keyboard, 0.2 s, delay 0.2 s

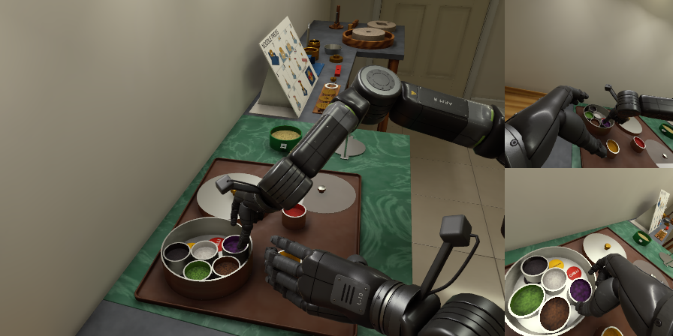R -38 593 668, -27 96 -7, -23 1 97, 41, tips 15 8 125, 15 85 126, 6 43 74, -10 40 66, -21 39 59. L 84 416 422, -9 50 86, 97 24 -4, 96, tips 15 12 123, 21 -106 124, 4 -106 125, -13 -107 122, -28 -104 102. Camera 676, -1 54 84, 100 1 0

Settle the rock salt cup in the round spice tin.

R> a2 s1 q3 x1 thumb 0 1 0 index 0 -1 0
